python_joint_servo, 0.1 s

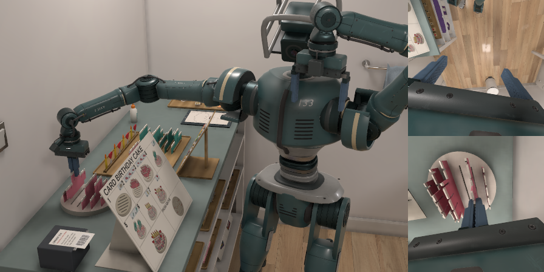R joints 59 84 -71 56 -86 79 -49, 347 -693 115, 0 0 -100, 34 -94 -1, 2. L joints 160 35 -114 96 -34 106 -123, 314 161 540, 0 0 -100, 0 100 0, 110. Torso joints 480. Base. Camera 1486 558 1001, -77 -48 -42, -53 85 -1
right.servo_j([1.034, 1.458, -1.244, 0.973, -1.500, 1.373, -0.851])
right.gripper.move(0.002)
left.servo_j([2.787, 0.615, -1.982, 1.674, -0.589, 1.849, -2.148])
left.gripper.move(0.110)
torso.move(0.480)
base.move(0.000, 0.000, 0.000)

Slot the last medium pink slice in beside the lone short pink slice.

right.servo_j([1.023, 1.456, -1.249, 0.969, -1.492, 1.359, -0.854])
right.gripper.move(0.000)
